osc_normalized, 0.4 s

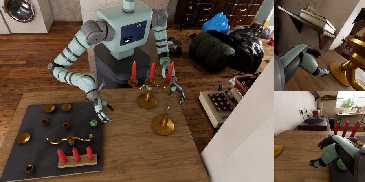R 417 -364 84, 49 53 -69, 73 -69 -1, 52, tips 12 7 104, 17 72 106, 3 71 106. L 515 -4 67, 45 -84 -30, -88 -47 0, 52, tips 13 -7 105, 18 -72 105, 4 -72 105. Base. Camera 884 -623 790, -53 47 -71, 61 79 7

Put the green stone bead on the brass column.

[-0.373, -0.468, 0.004, -0.027, 0.010, -0.281, -0.30, 0.000, 0.000, 0.000, 0.000, 0.000, 0.000, 0.000, 0.000, 0.000, 0.000, 0.000, 0.000, 0.000, 0.000, 0.000, -0.29, 0.000, 0.000, 0.000, 0.000, 0.000, 0.000, 0.000, 0.000, 0.000, 0.000, 0.000, 0.000]
